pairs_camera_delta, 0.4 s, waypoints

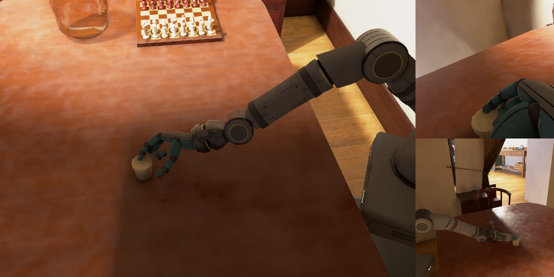R -128 59 896, -63 77 -7, -70 -53 49, 36, tips 13 6 104, 13 72 105, 5 37 62. Camera 752, 1 -68 -73

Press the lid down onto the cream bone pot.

position x=+4 y=+13 z=+10 rotation rx=+0.0 ry=+0.0 rz=-0.1 grip=-1 thumb thumb_x=+0 thumb_y=+0 thumb_z=+0 index index_x=+0 index_y=+0 index_z=+0 middle middle_x=+0 middle_y=+0 middle_z=+0
